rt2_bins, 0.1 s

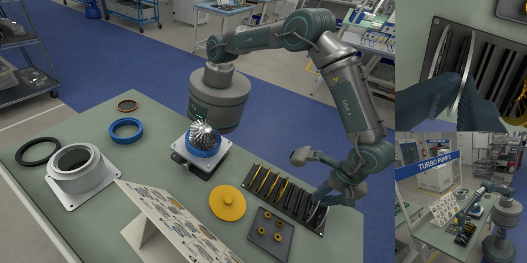R 191 669 78, 0 -1 -100, 22 -97 1, 3. Base. Camera 740 572 647, -53 -49 -69, -74 66 10

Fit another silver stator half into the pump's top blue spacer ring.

0 129 125 143 127 127 128 255 128 128 128
